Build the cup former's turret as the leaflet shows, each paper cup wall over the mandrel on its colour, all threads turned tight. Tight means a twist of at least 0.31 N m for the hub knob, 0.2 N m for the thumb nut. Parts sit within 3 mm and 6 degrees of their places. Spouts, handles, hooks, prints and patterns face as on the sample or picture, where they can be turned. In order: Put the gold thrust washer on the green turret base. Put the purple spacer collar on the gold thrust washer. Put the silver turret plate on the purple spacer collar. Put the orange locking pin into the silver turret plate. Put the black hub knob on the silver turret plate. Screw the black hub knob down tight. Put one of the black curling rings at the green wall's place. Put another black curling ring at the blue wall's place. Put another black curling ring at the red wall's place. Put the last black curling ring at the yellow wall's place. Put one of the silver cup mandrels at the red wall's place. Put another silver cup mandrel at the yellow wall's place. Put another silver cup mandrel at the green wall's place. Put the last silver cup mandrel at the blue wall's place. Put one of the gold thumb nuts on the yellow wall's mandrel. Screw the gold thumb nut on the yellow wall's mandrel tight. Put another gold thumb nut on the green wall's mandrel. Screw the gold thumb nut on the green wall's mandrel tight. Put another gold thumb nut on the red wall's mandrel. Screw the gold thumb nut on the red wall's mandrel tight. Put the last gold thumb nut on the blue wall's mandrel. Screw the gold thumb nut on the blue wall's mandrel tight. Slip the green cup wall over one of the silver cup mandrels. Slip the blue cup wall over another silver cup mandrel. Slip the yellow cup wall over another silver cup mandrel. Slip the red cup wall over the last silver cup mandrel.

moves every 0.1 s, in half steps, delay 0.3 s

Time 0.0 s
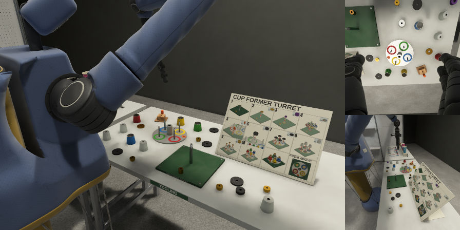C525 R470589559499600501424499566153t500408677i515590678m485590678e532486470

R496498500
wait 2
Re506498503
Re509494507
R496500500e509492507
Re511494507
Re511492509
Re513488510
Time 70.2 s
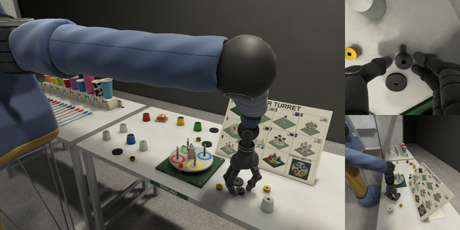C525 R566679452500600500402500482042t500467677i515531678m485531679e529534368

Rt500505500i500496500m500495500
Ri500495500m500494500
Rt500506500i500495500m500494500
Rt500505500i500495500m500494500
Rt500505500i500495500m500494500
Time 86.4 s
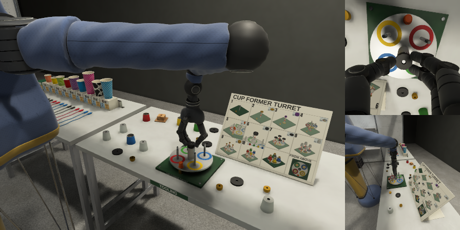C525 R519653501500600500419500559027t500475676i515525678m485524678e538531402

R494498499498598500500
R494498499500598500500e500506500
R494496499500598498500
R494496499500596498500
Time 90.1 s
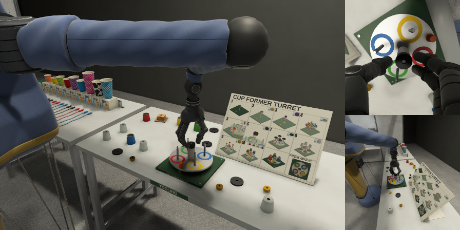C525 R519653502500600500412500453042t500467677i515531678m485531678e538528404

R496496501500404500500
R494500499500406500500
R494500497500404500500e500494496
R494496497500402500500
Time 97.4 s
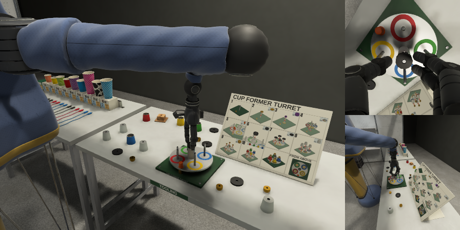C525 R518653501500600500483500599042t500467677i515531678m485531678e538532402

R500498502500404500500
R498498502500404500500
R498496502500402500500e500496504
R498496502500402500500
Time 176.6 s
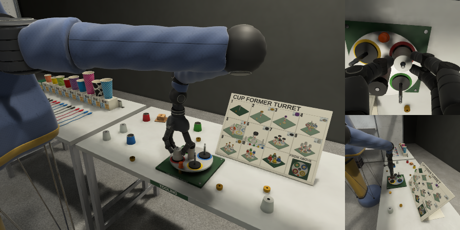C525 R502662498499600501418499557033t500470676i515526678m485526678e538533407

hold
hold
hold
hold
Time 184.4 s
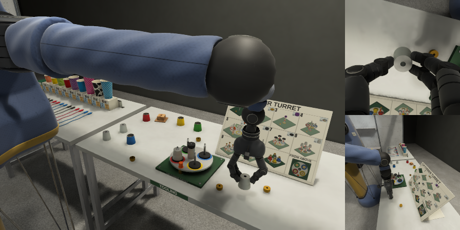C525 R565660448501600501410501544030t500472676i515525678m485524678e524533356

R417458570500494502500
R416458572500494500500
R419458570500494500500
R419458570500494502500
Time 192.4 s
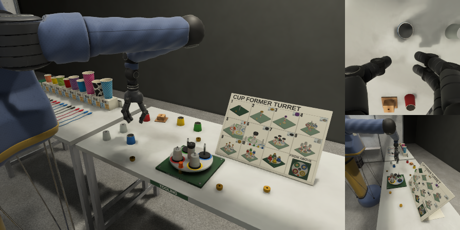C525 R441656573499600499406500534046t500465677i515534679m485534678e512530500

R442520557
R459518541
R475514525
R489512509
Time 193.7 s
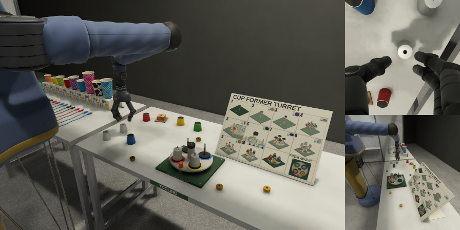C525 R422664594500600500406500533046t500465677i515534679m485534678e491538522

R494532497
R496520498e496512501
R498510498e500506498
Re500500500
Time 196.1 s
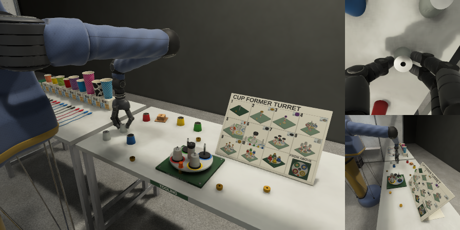C525 R421674591500600500405500532030t500473677i515525679m485524678e489544523

R567464444t500512496i500489496
R579466435e568474428
R581468434m500491497e566470424
R581468434i500489497e565472419
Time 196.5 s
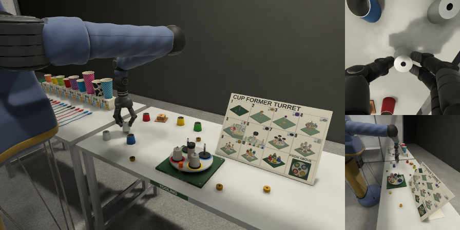C525 R427668586501600500405500533029t500473676i515525679m485524678e497540517

R581470432e564476411
R583468432e559476413
R583466434e554472410
R579474431e552482408
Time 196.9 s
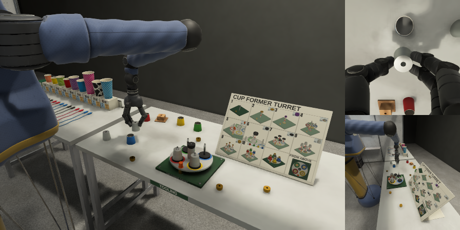C525 R445662572500600501405500532029t500473676i515525678m485524678e511534500

R583466434
R581472432e542478403
R583470432e539480398
R581466434e533478401
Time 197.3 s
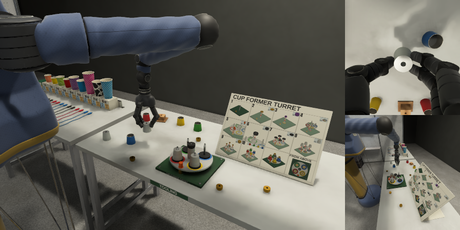C525 R463656558500600501405500532029t500473676i515525679m485524678e524528480

R581468434e529480401
R581468436e525482400
R579472431e521486398
R583468432e517486395
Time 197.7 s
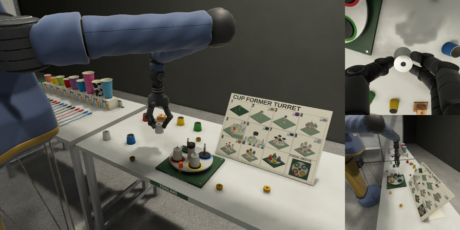C525 R481650543500600500405500532029t500473676i515525679m485524678e532523459

R581468434e513490399
R574474439e507496412
R561482449e503498430
R543492463e502504450
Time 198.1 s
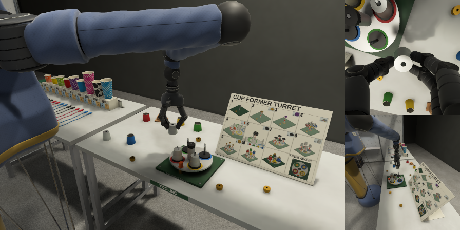C525 R499644529500600501405500532029t500473676i515525679m485524678e537519436

R525496479e502502470
R511500489
hold
hold
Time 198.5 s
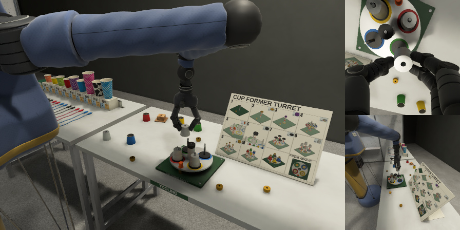C525 R513641518500600501405500532029t500473676i515525679m485524678e538519420

hold
R498498502
R500504504
R499510506498500502500
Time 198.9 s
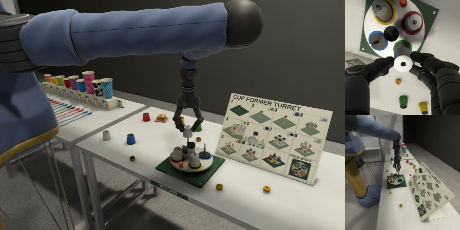C525 R515642516500600500405500532029t500473676i515525679m485524678e538518419

R499514508
R499516508
R498518504
R498522500500500500500
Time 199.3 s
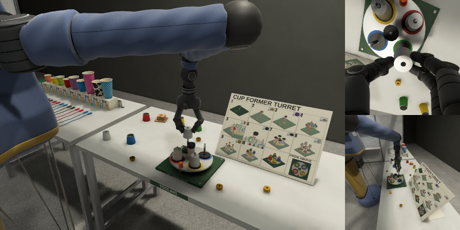C525 R515644517500600499405500532029t500473676i515525679m485524678e538519420

R498526500
R498534500
R496544500e501518510
R496544500
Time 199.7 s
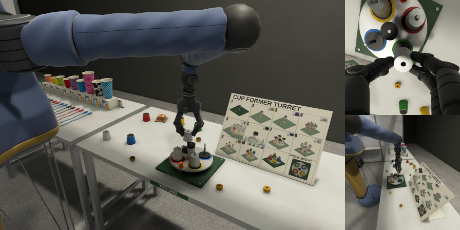C525 R516649518499600499405500532029t500473676i515525679m485524678e538522423

R496536500
R496524498
R498508500
R498500500
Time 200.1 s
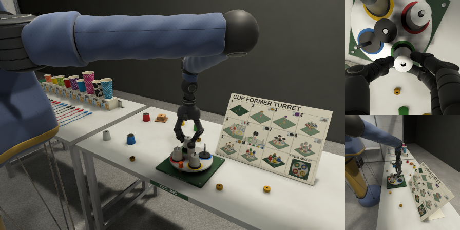C525 R516659518499600499405500532029t500473676i515525679m485524678e538525425

hold
hold
hold
R496496500t500506498i500494498m500495498
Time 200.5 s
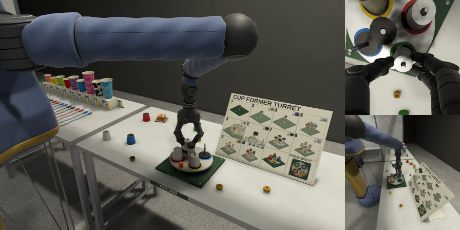C525 R516662518499600499405500532029t500473676i515525679m485524678e538527426

Rt500499500i500499500m500499500
Rt500499500i500502500m500502500
Rt500498500i500503500m500503500
Rt500497500i500504500m500504500
Rt500493500i500508500m500507500
Rt500495500i500506500
Ri500504499
Ri500501499m500502500
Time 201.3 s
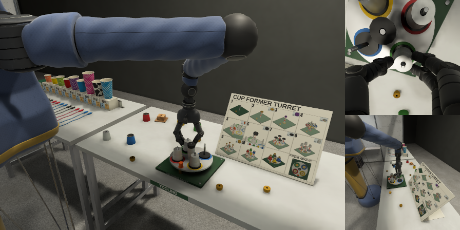C525 R516662518499600499405500532037t500469677i515529679m485528678e538527426

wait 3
R498490500
R498478500
R496460500
R492440501
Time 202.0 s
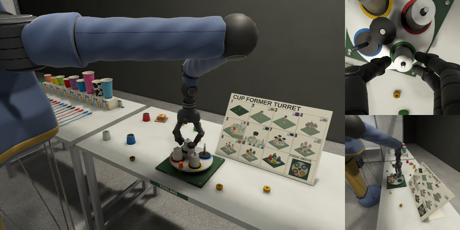C525 R516662518499600499405500532046t500465677i515534678m485533678e538527426

R481428508e498470500
R464428514e496468514
R444444525e496476532
R423466535e495486554
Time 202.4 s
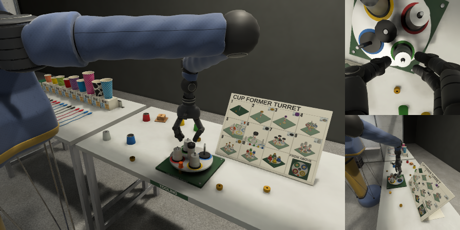C525 R515654518499600499405500532046t500465677i515534678m485533678e538524424

R410490541
R402504542
R400512542
R400512544e486514583
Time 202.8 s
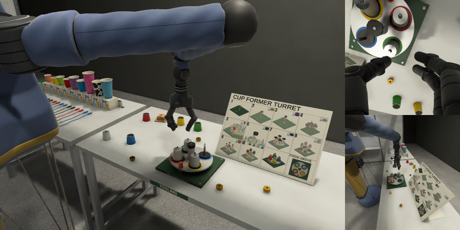C525 R504643523500600499405500532046t500465677i515534678m485533678e537518430

R402514542e481512586
R398512542e477512590
R400510542e475516586
R402512544502500500500e469518589
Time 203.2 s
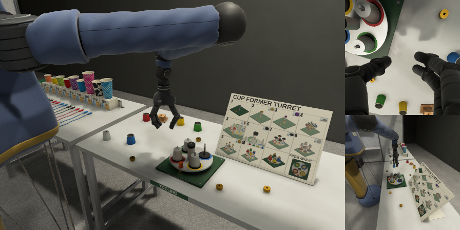C525 R484645532500600499405500533046t500465677i515534678m485533678e535520448

R402514544e467522587
R402512544e461520590
R400512542e459518588
R402512542
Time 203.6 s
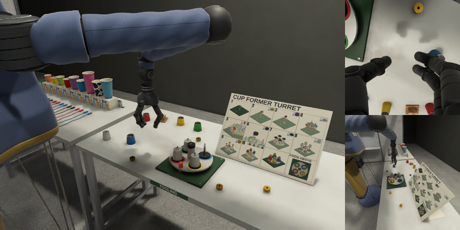C525 R463649542500600499405500533046t500465677i515534678m485533678e529523469

R400516542
R400510544
R400512542e441512585
R400514544e428484592
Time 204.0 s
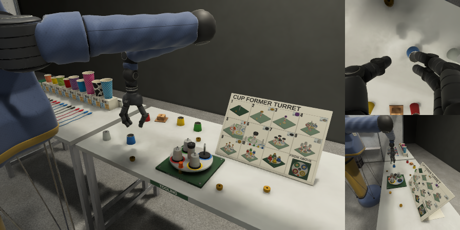C525 R443652551500600499405500533046t500465677i515534678m485533678e519527489

R402514544e427482588
R404516542502500498500e430508578
R415520534e438524563
R432522528
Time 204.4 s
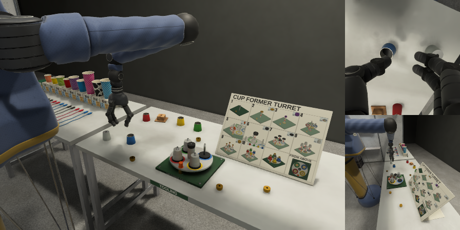C525 R422655561500600499405500533046t500465677i515534678m485533678e504528509

R451522520
R472520513
R487514504
hold
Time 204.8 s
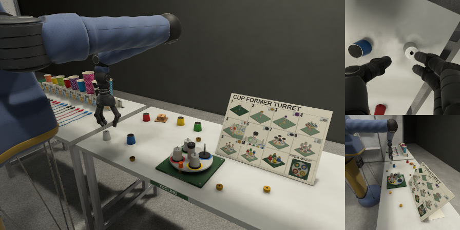C525 R404660569501600499406501533046t500465677i515534678m485533678e490530524

hold
hold
R494506497
R495516495502498500500
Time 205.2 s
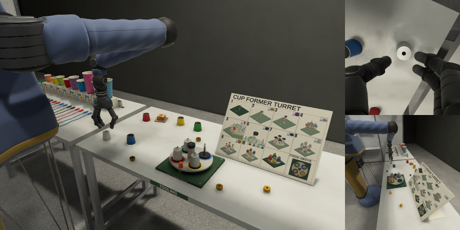C525 R401663570500600500405500533046t500465677i515534678m485533678e487533526

R493528493
R495536491
R495540493500500502500
R497534496e498524498
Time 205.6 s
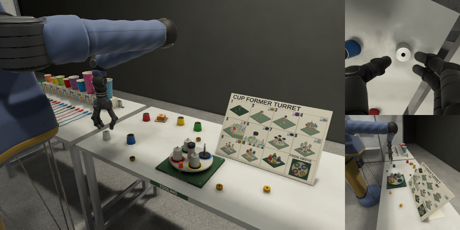C525 R400665570500600500405500532046t500465677i515534678m485533678e487535526

R498520500
R496508500
hold
hold
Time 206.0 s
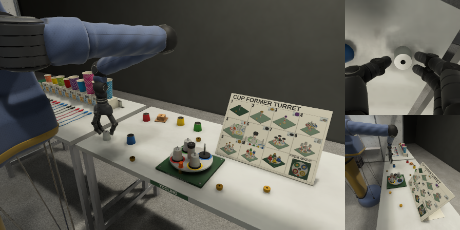C525 R400673569499600500405499532046t500465677i515534678m485533678e486541526

hold
Rt500505500i500495500m500495500
hold
Rt500505500m500495500
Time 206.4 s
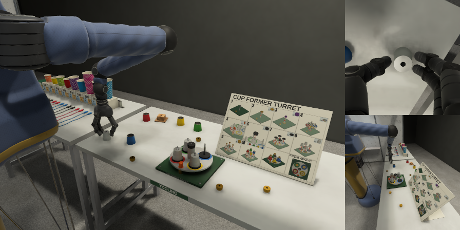C525 R400674569499600500405499532046t500465677i515534678m485533678e486541526

Rt500505500i500495500m500495500
Rt500505500i500495500m500495500
R498498500t500499500i500495500m500495500
Rt500503499i500499499m500498499
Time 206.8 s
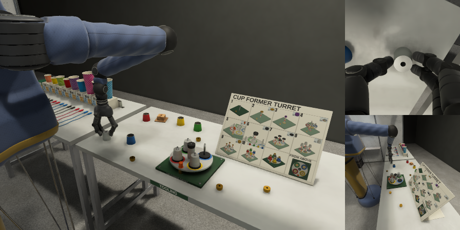C525 R400674569499600500405499532036t500470677i515529678m485528678e486541526

Rt500508497i500496498m500495498
Rt500513496i500494498m500493498
Rt500513496i500492498m500492497
R498492498
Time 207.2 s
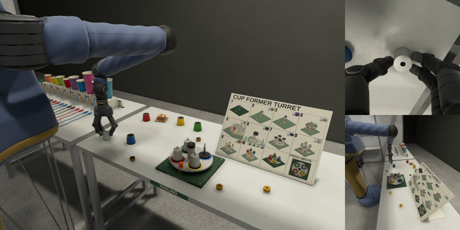C525 R400674569499600500405499532032t500472677i515527678m485526678e486541526

R502484496i500491498m500491498
R515472492
R532462484500502500500
R552454472500506500500
R571452465500508498500e564458443
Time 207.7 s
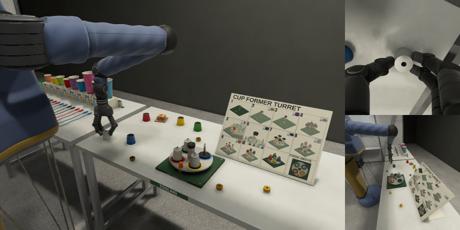C525 R400673568499600500405499532030t500473676i515527678m485525678e487540525

R582454458500508498500e567460434
R584458456498508500500e570464426
R588462455498510500500e567470420
R591470453498510500500e570474410
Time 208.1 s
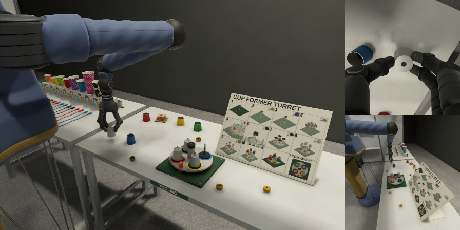C525 R411665563499600501406499535030t500473676i515527678m485525678e497534517

R591476453498510500500e564480409
R593476453498510500500e563480403
R590476455500510498500e554482406
R591478453500510498500e553484400
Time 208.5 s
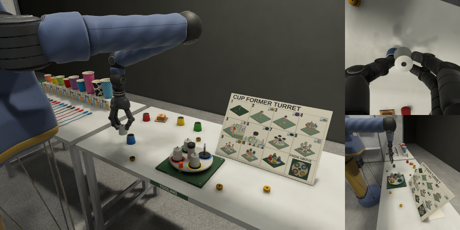C525 R430658554499600501409499541030t500473676i515527678m485525678e512527500

R593476453498510500500e547484399
R593478453498510500500e541482400
R591480453500508500500e537482398
R591476453500508498500
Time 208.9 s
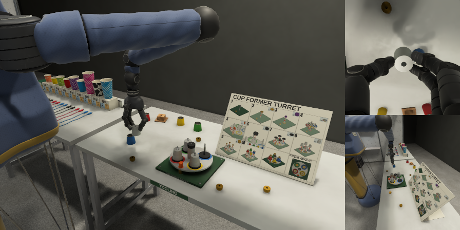C525 R450653544499600501412499548030t500473676i515527678m485525678e524522479

R591476453498510498500
R591480453498510498500
R590478455500510500500e518490402
R591476453500510500500e514490401
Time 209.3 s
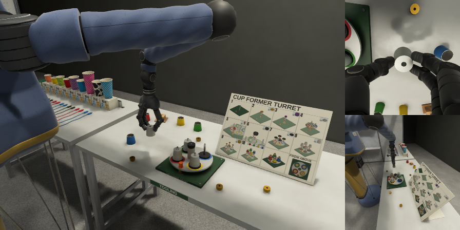C525 R471649534499600501416499554030t500473676i515527678m485525678e532518457

R591476453500510498500e509494408
R591476453498510498500e509496408
R591478453498510500500e505496416
R593480453500510500500e500500419
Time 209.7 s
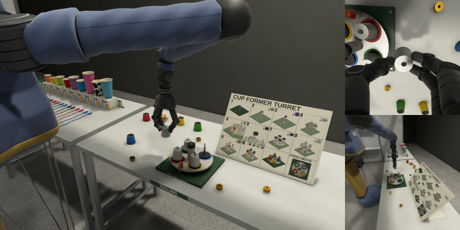C525 R491645524499600501420499560030t500473676i515527678m485525678e537516436

R590482455500508498500e500504421
R592484455500510498500e497502429
R584490458500510498500
R569496462498508498500
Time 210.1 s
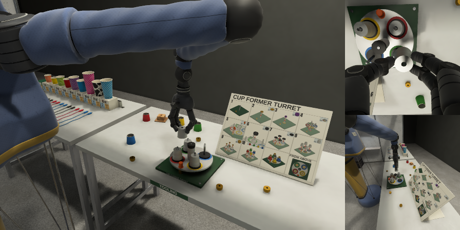C525 R511642513499600500424499565030t500473676i515527678m485525678e538515417

R552498474
R530504484498502498500
R511504493500502498500
R500500498
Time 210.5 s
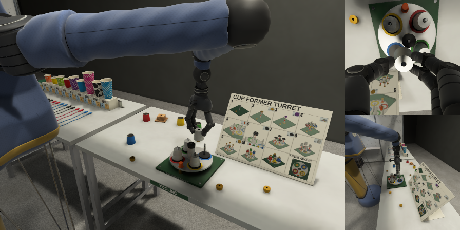C525 R529640505499600501429499570030t500473676i515527678m485525678e537516404

hold
hold
R498498502500500500500
R500502504
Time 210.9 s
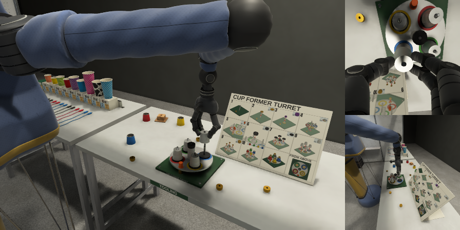C525 R534642502500600501430499571030t500473676i515527678m485525678e537517402

R503510506502500502500
R503516508
R501518506502500502500
R500516504
R498518500
